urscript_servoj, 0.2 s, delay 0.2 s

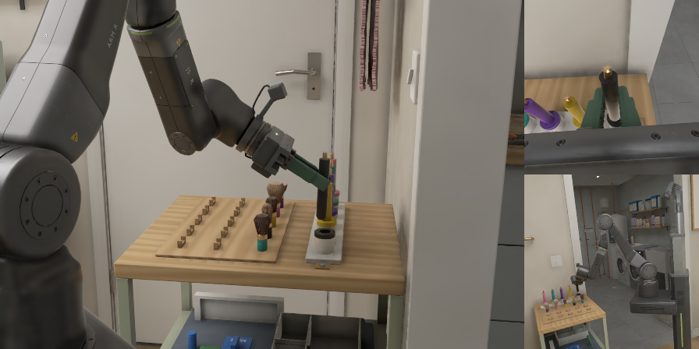R joints -24 42 110 -90 53 -34, 588 42 135, 58 -61 -54, -72 -69 1, 16. Torso joints 436. Base. Camera -149 -686 416, 62 74 -25, 77 -64 0
servoj([-0.4220, 0.7407, 1.9126, -1.5629, 0.9179, -0.5953])
rq_move(217)
set_torso([0.436])
set_base([0.000, 0.000, 0.0000])

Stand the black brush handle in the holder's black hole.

servoj([-0.4110, 0.7586, 1.9261, -1.6222, 0.9395, -0.5395])
rq_move(254)
